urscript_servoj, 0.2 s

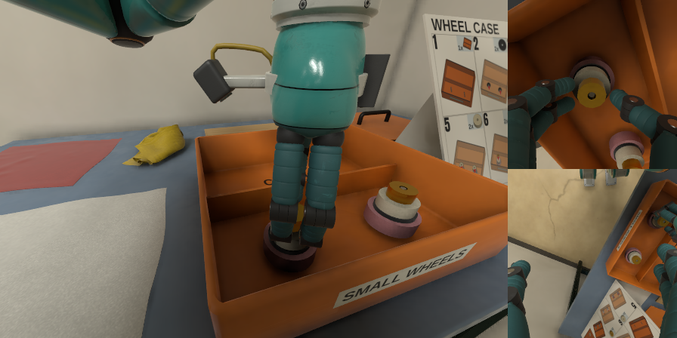R joints 111 52 -49 114 123 -110 7, 293 -83 343, 0 0 -100, 0 100 0, 126, tips 0 -75 146, 12 74 147, -12 74 147. L joints 70 55 -57 135 -98 99 126, 304 137 73, 2 0 -100, 83 56 2, 36, tips 0 27 145, 12 -26 146, -12 -26 147. Torso joints 482. Base. Head 45 30. Camera 172 64 202, 61 61 -50, 71 -71 0
servoj([1.9292, 0.9041, -0.8493, 1.9978, 2.1481, -1.9172, 0.1277]) # right
rq_move(0) # right
set_thumb([0.000, -0.075, 0.146]) # right
set_index([0.012, 0.074, 0.147]) # right
set_middle([-0.012, 0.074, 0.147]) # right
servoj([1.2159, 0.9584, -0.9969, 2.3567, -1.7067, 1.7242, 2.1913]) # left
rq_move(183) # left
set_thumb([0.000, 0.027, 0.145]) # left
set_index([0.012, -0.026, 0.146]) # left
set_middle([-0.012, -0.026, 0.147]) # left
set_torso([0.482])
set_base([0.000, 0.000, 0.0000])
set_head([0.7859, 0.5232])

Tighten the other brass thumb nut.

servoj([1.9311, 0.9038, -0.8488, 1.9977, 2.1489, -1.9178, 0.1291]) # right
servoj([1.2126, 0.9618, -0.9899, 2.3565, -1.6975, 1.7250, 2.5508]) # left
rq_move(184) # left
set_thumb([0.000, 0.026, 0.145]) # left
set_index([0.012, -0.025, 0.146]) # left
